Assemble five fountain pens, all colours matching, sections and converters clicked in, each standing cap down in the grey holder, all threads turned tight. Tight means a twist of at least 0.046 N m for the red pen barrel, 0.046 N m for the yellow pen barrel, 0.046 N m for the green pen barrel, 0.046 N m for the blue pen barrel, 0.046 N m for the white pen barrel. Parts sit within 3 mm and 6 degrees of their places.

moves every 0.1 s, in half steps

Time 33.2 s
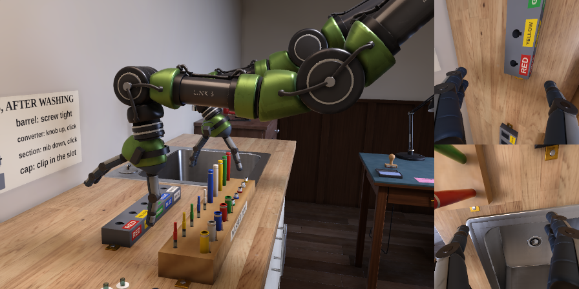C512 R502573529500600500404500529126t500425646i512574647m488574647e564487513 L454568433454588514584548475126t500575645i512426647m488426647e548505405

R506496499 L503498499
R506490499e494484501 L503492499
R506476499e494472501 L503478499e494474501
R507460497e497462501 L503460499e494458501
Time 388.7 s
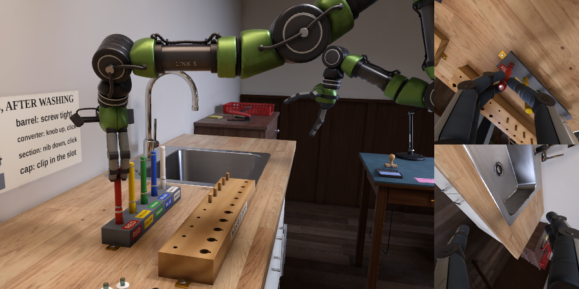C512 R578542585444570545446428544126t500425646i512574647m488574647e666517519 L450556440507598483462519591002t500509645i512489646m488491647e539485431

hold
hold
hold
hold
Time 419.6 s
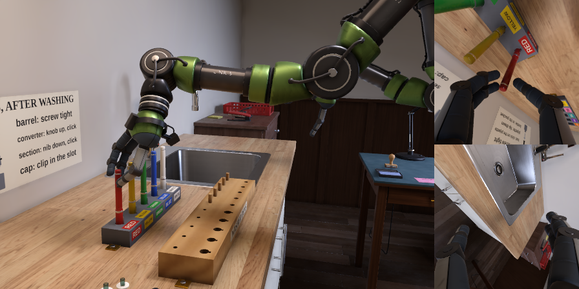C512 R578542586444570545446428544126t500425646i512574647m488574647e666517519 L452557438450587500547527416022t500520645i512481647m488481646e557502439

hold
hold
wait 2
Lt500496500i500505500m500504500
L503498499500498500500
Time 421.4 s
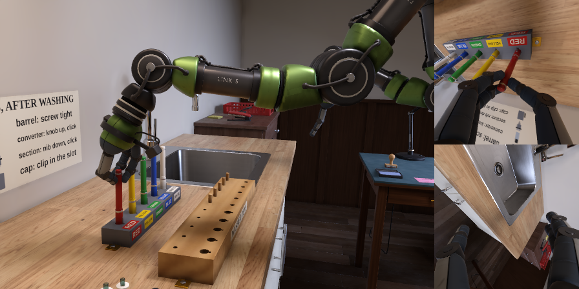C512 R578542585444570545446428544126t500425646i512574647m488574647e666517519 L451557438482587546441528424001t500509644i512488648m488493645e559504429

L489496498500634504500t500487494i500517492
L493496500500612504500t500488495i500519491
L497496498500576504500t500489495i500522490m500504498
L501496498
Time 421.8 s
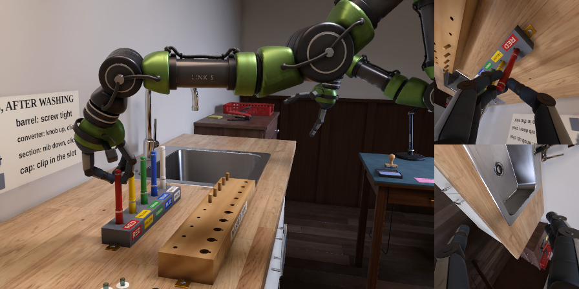C512 R578542586444570545446428544126t500425646i512574647m488574647e666517519 L450557438510587549408527470000t500507643i512486648m488496644e547494424

Lt500490496m500502500
hold
L506498499500502500500
Li500524489m500500499
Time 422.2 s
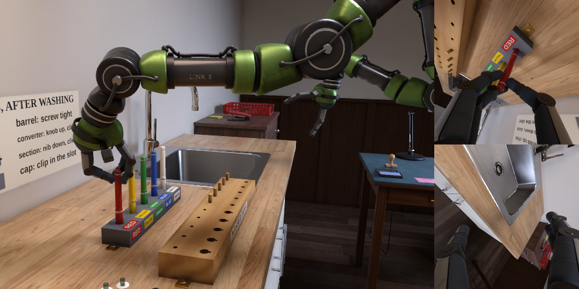C512 R578542585444570545446428544126t500425646i512574647m488574647e666517519 L450557438511587548407527474000t500508644i512486648m488497644e545492423

hold
L503498499
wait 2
L500498493t500495498i500513495m500500501
L497500486t500499500i500501500m500500501
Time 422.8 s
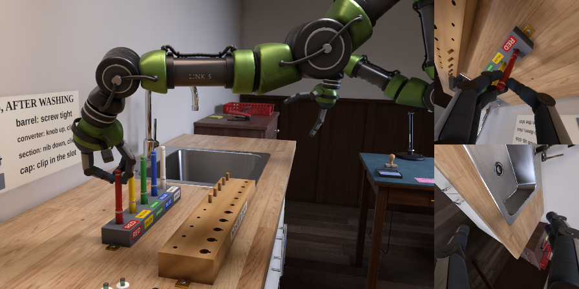C512 R578542585444570545446428544126t500425646i512574647m488574647e666517519 L450557438512587548407527474000t500507644i512485648m488496644e545492423

L494500482t500501500i500499500m500499500
L497498486t500503500i500498499m500497499
L504490498t500505500i500498499m500496499
L511482509t500509501i500497498m500492500
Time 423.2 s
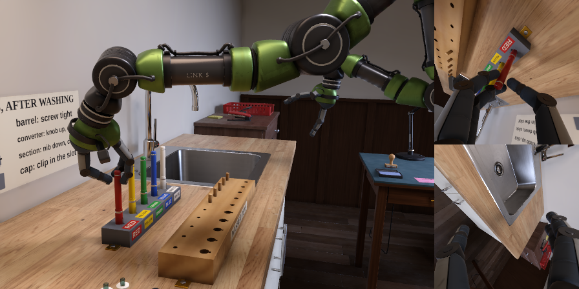C512 R578542586444570545446428544126t500425646i512574647m488574647e666517519 L449557437511587548407527474007t500510644i512480649m488493644e544491422

L514464511t500517501i500490497m500480501
L515448509t500521502i500483497m500470502
L524440503t500517501i500487499m500478502
L539442501i500494500m500489501
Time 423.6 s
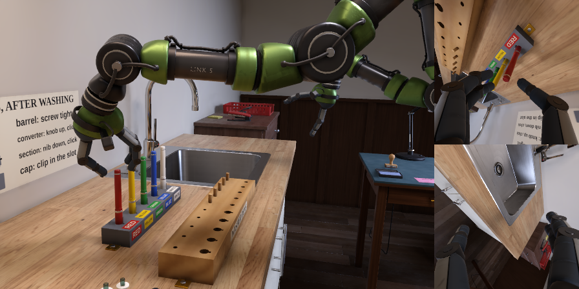C512 R578542585444570545446428544126t500425646i512574647m488574647e666517519 L451550437511587548407527474045t500529646i512467646m488469646e547494423

L565446498t500505500
L591452498t500502500
L614458495
L625464493
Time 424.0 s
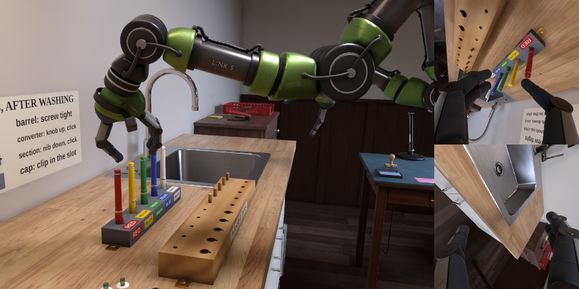C512 R578542585444570545446428544126t500425646i512574647m488574647e666517519 L463542437511587548407526474050t500534645i512467647m488466646e558503424

L622470493
L610476493
L588482496
L568488497
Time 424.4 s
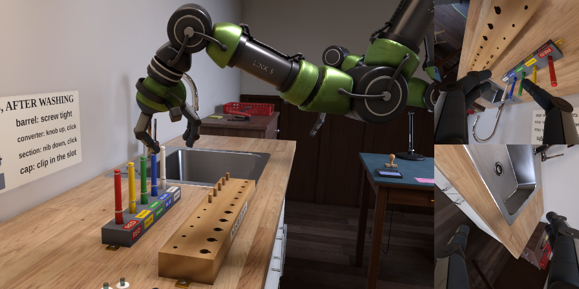C512 R578542585444570545446428544126t500425646i512574647m488574647e666517519 L481538436511587548407526473050t500534645i512467647m488466646e573512424

L546492498
L532494498
hold
hold
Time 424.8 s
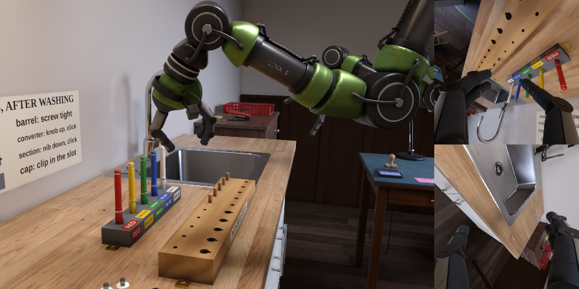C512 R578542585444570545446428544126t500425646i512574647m488574647e666517519 L487537436511587548407526474050t500534645i512467647m488466646e577514424

hold
L504500500
hold
hold
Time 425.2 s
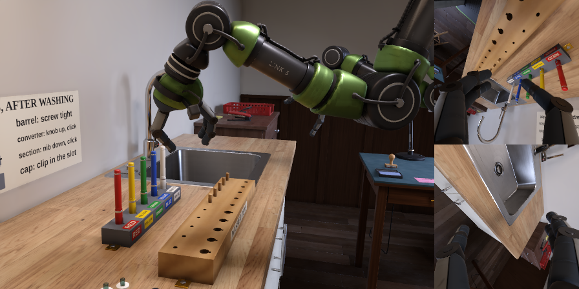C512 R578542585444570545446428544126t500425646i512574647m488574647e666517519 L487537436511587548407527474050t500534645i512467647m488466646e577514424

hold
hold
hold
hold
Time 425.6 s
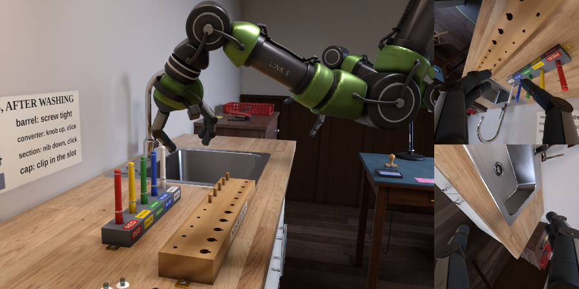C512 R578542585444570545446428544126t500425646i512574647m488574647e666517519 L487537436511587548407527474050t500534645i512467647m488466646e578514424

done
